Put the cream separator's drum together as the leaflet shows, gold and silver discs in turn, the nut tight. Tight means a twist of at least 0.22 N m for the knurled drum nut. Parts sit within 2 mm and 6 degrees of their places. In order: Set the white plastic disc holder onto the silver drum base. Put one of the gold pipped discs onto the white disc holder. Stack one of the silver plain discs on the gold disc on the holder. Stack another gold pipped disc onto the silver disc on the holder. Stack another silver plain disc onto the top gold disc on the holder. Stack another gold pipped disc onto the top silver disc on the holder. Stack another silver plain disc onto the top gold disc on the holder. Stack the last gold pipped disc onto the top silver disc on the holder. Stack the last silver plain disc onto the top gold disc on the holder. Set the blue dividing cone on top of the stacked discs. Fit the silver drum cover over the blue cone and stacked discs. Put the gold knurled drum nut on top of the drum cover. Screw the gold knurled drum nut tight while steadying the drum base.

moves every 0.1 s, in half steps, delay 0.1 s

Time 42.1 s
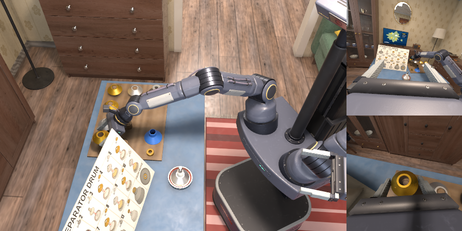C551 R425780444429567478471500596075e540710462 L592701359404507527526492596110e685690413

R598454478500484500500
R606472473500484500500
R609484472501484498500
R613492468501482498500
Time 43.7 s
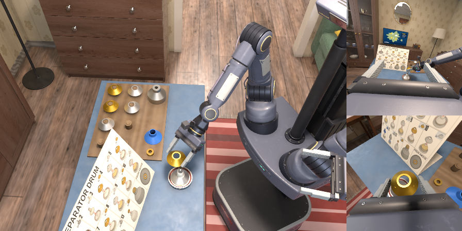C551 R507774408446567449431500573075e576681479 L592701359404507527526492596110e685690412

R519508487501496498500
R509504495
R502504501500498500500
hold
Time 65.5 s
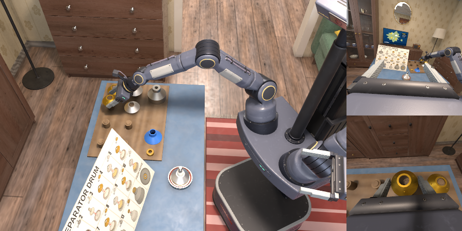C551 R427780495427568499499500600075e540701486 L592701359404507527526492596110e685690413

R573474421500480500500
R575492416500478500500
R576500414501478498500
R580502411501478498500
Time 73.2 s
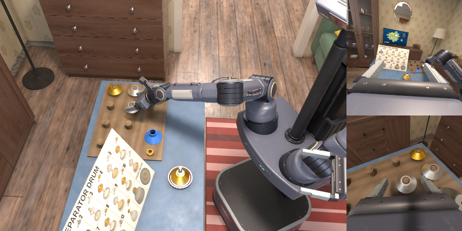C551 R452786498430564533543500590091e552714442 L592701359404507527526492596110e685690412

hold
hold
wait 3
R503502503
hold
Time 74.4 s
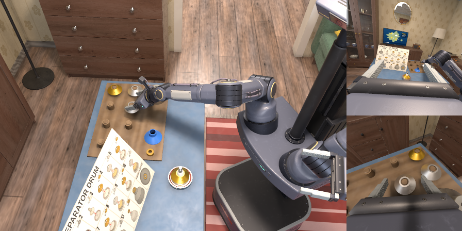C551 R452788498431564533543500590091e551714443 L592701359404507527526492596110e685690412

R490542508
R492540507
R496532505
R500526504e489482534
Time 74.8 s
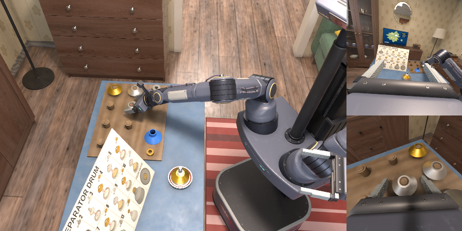C551 R449796499431564533543500590091e546713449 L592701359404507527526492596110e685690412

R503520503e491476540
R503512503e496480529
Re501486512
hold
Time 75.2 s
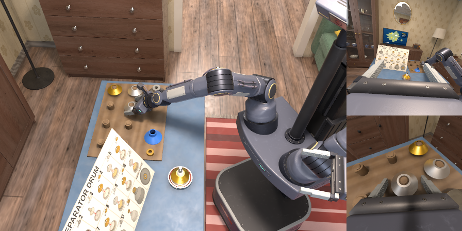C551 R449797499431564533543500590091e544711455 L592701359404507527526492596110e685690412

R505504502500500500473
hold
hold
R503504503
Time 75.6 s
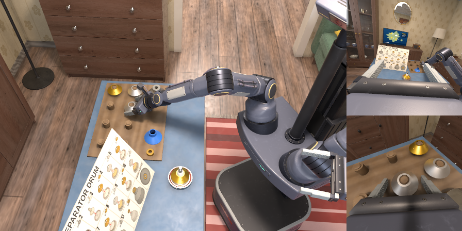C551 R449797499431564533543500590082e544711455 L592701359404507527526492596110e685690412

Re502494505
R503504503
hold
hold
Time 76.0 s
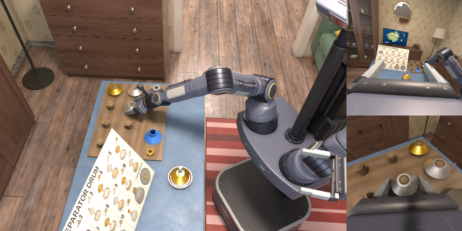C551 R449797499431564533543500590075e544710455 L592701359404507527526492596110e685690412

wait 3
R507506503e502486516
Re501486518
hold
hold
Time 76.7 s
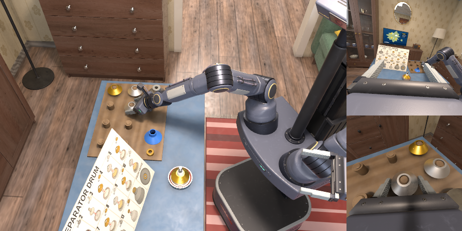C551 R450797499430564534543500590075e544709458 L592701359404507527526492596110e685690412

R506500507498502499500e511526450
R505480504498500499500e525550410
R505446494499498502500e539538412
R510422487501496503500e549508441
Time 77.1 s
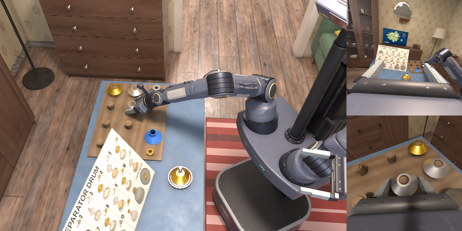C551 R450792499431564533543500590075e548715446 L592701359404507527526491596110e685690412

R522416470502488501500e559470472
R533426451500480500500e569446492
R545444428500472500500e579424514
R552468418500468500500e578418537
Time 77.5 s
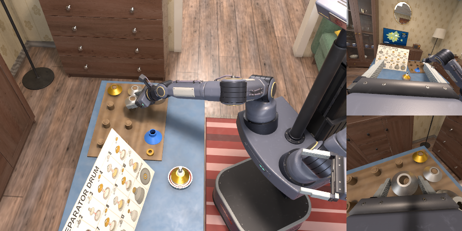C551 R456777489427564524531500595075e561705444 L592701359404507527526492596110e685690412

R550488424500470500500e562426552
R540500441498476499500e542438563
R535508448498478499500e521432604
R541510439500476500500e512434639
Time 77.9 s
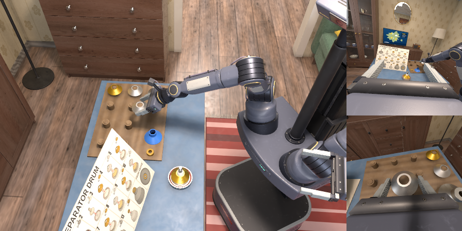C551 R465775475424564509512500599075e570690460 L592701359404507527526492596110e685690412

R554506424500470500500e513448631
R560502411499464502500e520468588
R562504405500462500500e521480556
R562506405500464500500
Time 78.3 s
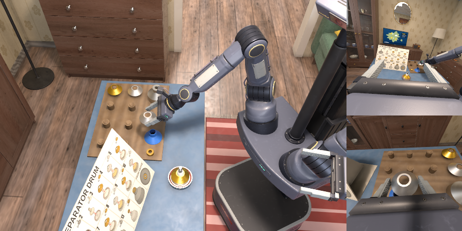C551 R475774459423563494492500600075e572682481 L592701359404507527526492596110e685690412

R562506405498464499500
R563506403498462499500
R563506403501462498500
R565506404501462498500
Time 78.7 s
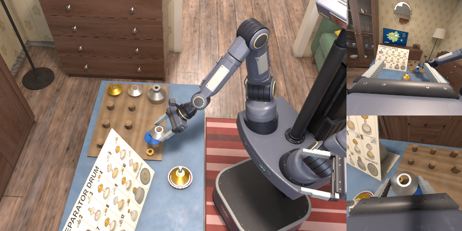C551 R488774439427563474466500594075e574681486 L592701359404507527526492596110e685690412

R565504404500462500500
R563504410498464499500
R562504412498466499500
R554504424500470500500
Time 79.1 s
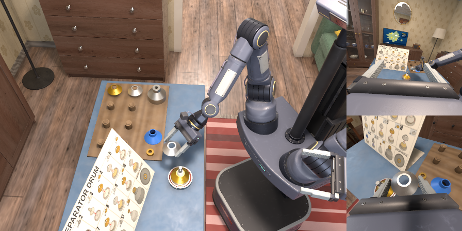C551 R502775420437564456443500582075e573681485 L592701359404507527526492596110e685690412

R542504440500476500500
R529502460498484499500
R517502477498490499500
R509504491500494500500
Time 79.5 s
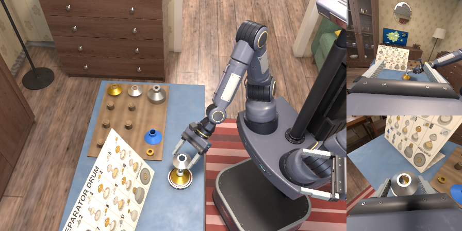C551 R510775408445564447431500572075e572682484 L592701359404507527526492596110e685690412

R503504497
hold
hold
hold
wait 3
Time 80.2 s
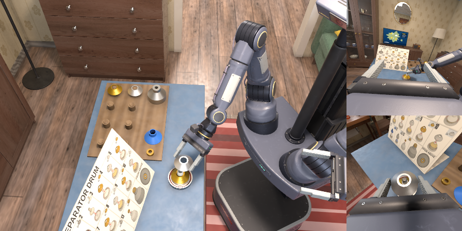C551 R511775407445564446430500571075e572682484 L592701359404507527526492596110e685690412

hold
hold
R497504501
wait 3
R496512498e500502496
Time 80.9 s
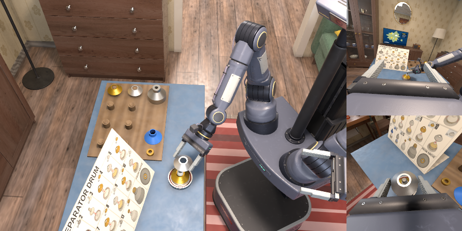C551 R510775407445564446430500571075e572682484 L592701359404507527526492596110e685690412

R494522495e487506490
R487540490e465516484
R486554487e452524480
R490562493e449528481
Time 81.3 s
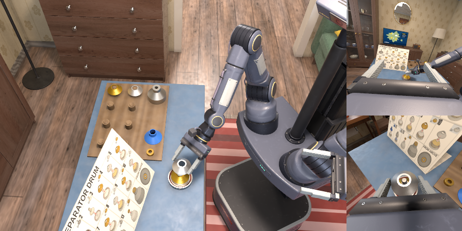C551 R508782405445564446430500571075e564686480 L592701359404507527526492596110e685690412

R496558498e454526486
R501550503e463522490
R502540501e475518493
R502528501e485512495
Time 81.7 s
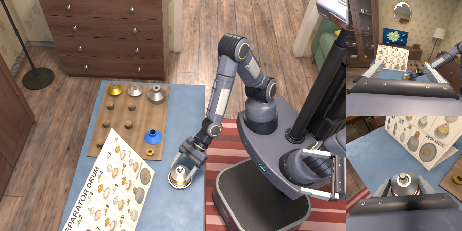C551 R507793404445564446430500571075e555691477 L592701359404507527526492596110e685690412

R501518503500500500513e495504498
R501510503e500498500
Re504496502
hold
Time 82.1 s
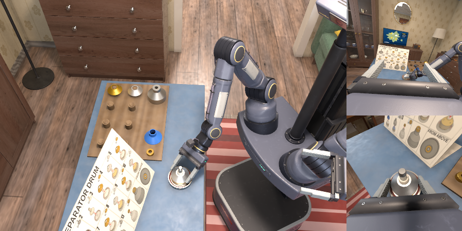C551 R507794404445564446430500571088e553693476 L592701359404507527526492596110e685690412

hold
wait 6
R502500501
hold
hold
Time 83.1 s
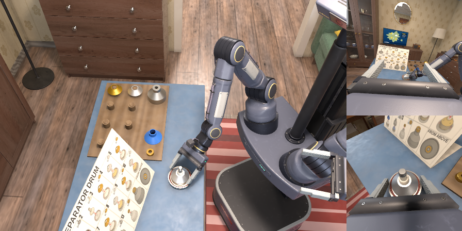C551 R508794404445564446430500571088e553692476 L592701359404507527526492596110e685690412

hold
R507494510
R514482522
R520466544499502502500
R514460566500508500503
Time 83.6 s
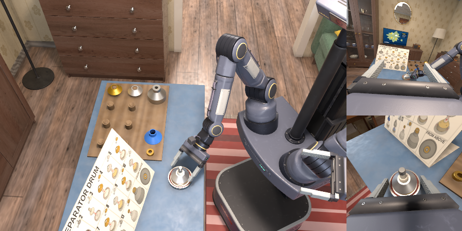C551 R510789410444564447431500572088e557689481 L592701359404507527526492596110e685689412

R488468585500514500500
R459484596501518498500
R439496602501522498500
R432502597501522498500e512496543
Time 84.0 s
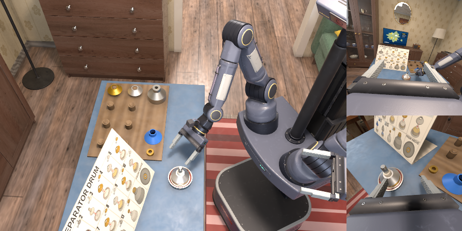C551 R503785427439564454439500580091e561685494 L592701359404507527526492596110e685690412

R429504595501522498500e508498536
R431504594501522498500e503500532
R429504600500524500500e499502530
R431504594500524500500
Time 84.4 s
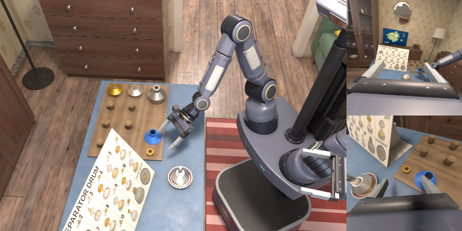C551 R488785446433565464453501588091e561686501 L592701359404507527526492596110e685690412

R430504596501524498500
R430504596501522498500
R432504597500522500500
R433504595500522500500
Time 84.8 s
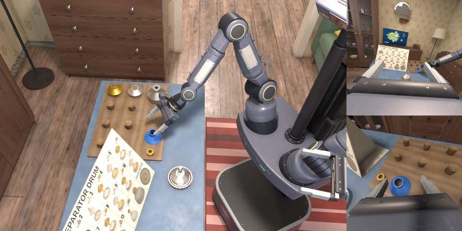C551 R472786468429566477470501595091e558688506 L592701359404507527526492596110e685690412

R433504595501522498500
R430502598501524498500
R432502597500524500500
R434504593500522500500
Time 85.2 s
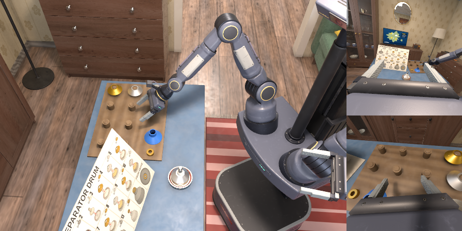C551 R458786486427567487484501599091e553691507 L592701359404507527526492596110e685690412

R433504595501522498500
R433502595501522498500
R435502596502524501500
R436502594502522501500
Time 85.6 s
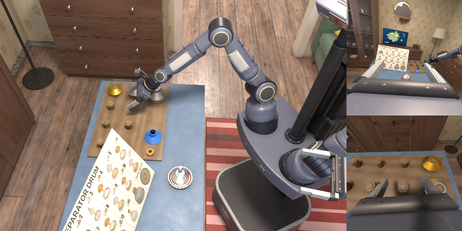C551 R444786506426568500500501600091e546696505 L592701359404507527526492596110e685690412

R437502592501522498500
R437502590501522498500
R452502568500516500500
R465500552502512501500
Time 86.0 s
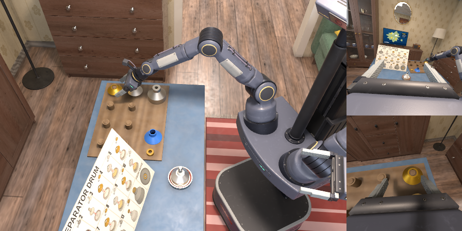C551 R431787523428569510514501599091e537704500 L592701359404507527526492596110e685690412

R479500537502510501500
R488500521
R496500509
hold
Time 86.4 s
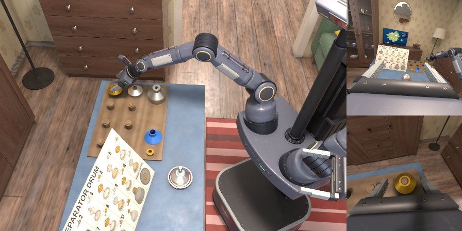C551 R428786528428568514519500598091e534708499 L592701359404507527526492596110e685690412

hold
hold
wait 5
R500508500
R496516500
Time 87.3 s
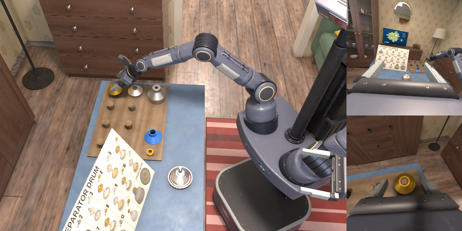C551 R428787528428568514519500598091e534708499 L592701359404507527526492596110e685690412

R491530500
R490538502
R492538503
R496530500
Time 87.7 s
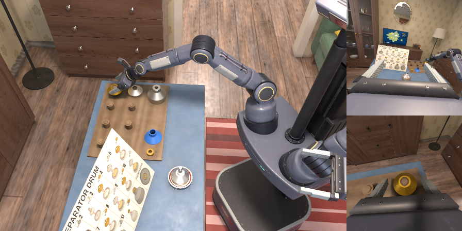C551 R426793528428568514519500598091e530712501 L592701359404507527526492596110e685690412

R498522499
R500516500
R502510501
hold
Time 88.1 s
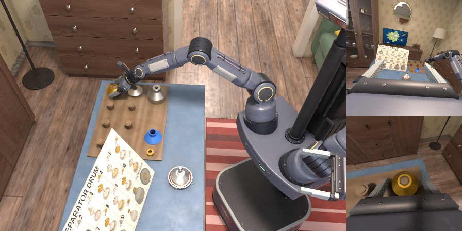C551 R425797528428568514519500598091e529714501 L592701359404507527526492596110e685690412

hold
R502500501500502500473
hold
hold
